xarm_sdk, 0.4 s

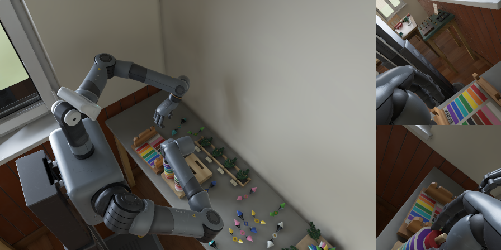R 378 107 201, -2 -1 -100, -12 99 -1, 24, tips 16 25 123, 25 65 124, 6 66 124, -14 60 121. L 450 294 240, 0 0 -100, 99 17 0, 44, tips 16 -17 123, 26 -77 124, 6 -77 125, -15 -77 121. Camera 68 -662 1479, 29 55 -78, 88 -48 -1
right.set_servo_cartesian([378.0, 107.4, 200.8, -179.4, -1.5, -173.2])
right.set_gripper_position(209)
right.move_thumb(16.1, 25.4, 123.3)
right.move_index(25.1, 65.0, 124.4)
right.move_middle(5.6, 66.2, 124.3)
right.move_ring(-13.7, 59.6, 120.9)
left.set_servo_cartesian([450.2, 293.8, 240.0, 180.0, 0.1, 99.8])
left.set_gripper_position(386)
left.move_thumb(16.5, -16.5, 123.3)
left.move_index(26.3, -76.6, 124.2)
left.move_middle(5.6, -76.8, 124.9)
left.move_ring(-15.3, -76.8, 120.9)

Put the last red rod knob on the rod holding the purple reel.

right.set_servo_cartesian([377.6, 108.1, 195.6, -178.2, -1.0, -220.9])
right.set_gripper_position(78)
right.move_thumb(20.5, 51.3, 115.2)
right.move_index(24.2, 48.7, 118.8)
right.move_middle(5.6, 57.8, 121.5)
right.move_ring(-13.8, 59.4, 120.9)
left.set_servo_cartesian([451.2, 294.2, 239.4, 180.0, 0.1, 99.8])
left.move_thumb(16.6, -16.3, 123.4)
left.move_index(26.2, -76.7, 124.2)
left.move_middle(5.6, -77.1, 124.9)
left.move_ring(-15.3, -76.5, 120.9)
